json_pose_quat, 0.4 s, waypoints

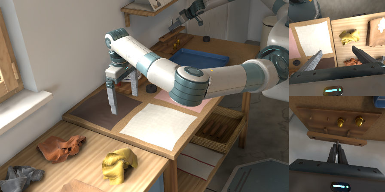R 849 -430 111, 76 -8 -65, 10 100 0, 9. L 529 532 228, 0 0 -100, 0 100 0, 128. Base. Camera -193 1446 990, 48 -69 -54, -85 -53 -7
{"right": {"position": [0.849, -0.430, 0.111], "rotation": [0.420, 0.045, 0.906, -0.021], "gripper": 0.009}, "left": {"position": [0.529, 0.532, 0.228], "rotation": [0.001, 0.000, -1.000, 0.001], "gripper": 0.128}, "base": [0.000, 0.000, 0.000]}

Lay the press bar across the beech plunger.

{"right": {"position": [0.721, -0.352, 0.165], "rotation": [0.422, 0.039, 0.906, -0.018], "gripper": 0.000}, "left": {"rotation": [0.000, 0.000, -1.000, 0.000]}}
